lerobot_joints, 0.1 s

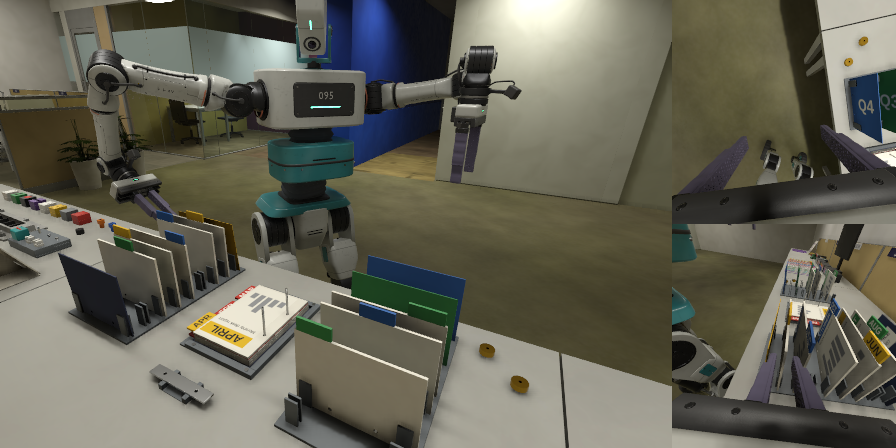R joints 1 106 -123 98 -126 -88 -12, 65 -473 137, 71 46 -53, 54 -84 1, 27. L joints 101 36 -88 83 -82 100 -103, 520 201 302, 0 0 -100, 49 -87 0, 128. Torso joints 384. Base. Camera 1130 -510 512, -81 45 -38, 48 87 1
{"right_j1.pos": 1.5, "right_j2.pos": 105.8, "right_j3.pos": -122.9, "right_j4.pos": 98.0, "right_j5.pos": -126.2, "right_j6.pos": -87.8, "right_j7.pos": -12.2, "right_grip.pos": 21, "left_j1.pos": 100.7, "left_j2.pos": 35.9, "left_j3.pos": -87.7, "left_j4.pos": 83.2, "left_j5.pos": -82.3, "left_j6.pos": 99.6, "left_j7.pos": -102.7, "left_grip.pos": 100, "t1.pos": 383.7, "forward.pos": 0.0, "left.pos": 0.0, "turn_left.pos": 0.0}

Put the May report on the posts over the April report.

{"right_j1.pos": 1.8, "right_j2.pos": 105.0, "right_j3.pos": -122.0, "right_j4.pos": 98.2, "right_j5.pos": -125.6, "right_j6.pos": -86.2, "right_j7.pos": -12.1, "right_grip.pos": 21, "left_j1.pos": 100.8, "left_j2.pos": 35.9, "left_j3.pos": -87.7, "left_j4.pos": 83.1, "left_j5.pos": -82.3, "left_j6.pos": 99.6, "left_j7.pos": -102.7, "left_grip.pos": 100, "t1.pos": 383.6, "forward.pos": 0.0, "left.pos": 0.0, "turn_left.pos": 0.0}
